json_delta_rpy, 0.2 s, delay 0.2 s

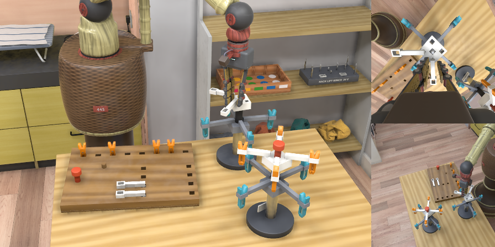R 585 487 260, 1 0 -100, 58 81 0, 24. Camera 1973 252 1059, -84 5 -54, 6 100 0

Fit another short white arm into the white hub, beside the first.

{"arm": {"position": {"x": 0.8, "y": -0.1, "z": 8.8}}}
